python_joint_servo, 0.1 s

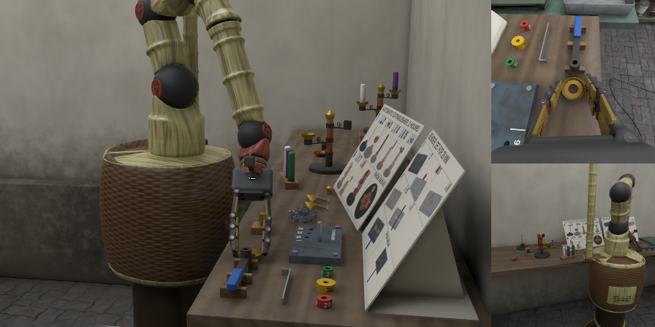R joints 25 -23 86 92 75 -28 142, 408 -314 33, 24 -61 -76, -93 -37 1, 50. Torso joints 263. Camera 945 -1457 499, -42 88 -22, 90 43 -1
arm.servo_j([0.439, -0.394, 1.503, 1.605, 1.312, -0.482, 2.474])
arm.gripper.move(0.050)
torso.move(0.263)

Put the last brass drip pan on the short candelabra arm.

arm.servo_j([0.438, -0.400, 1.487, 1.621, 1.322, -0.481, 2.464])
arm.gripper.move(0.041)
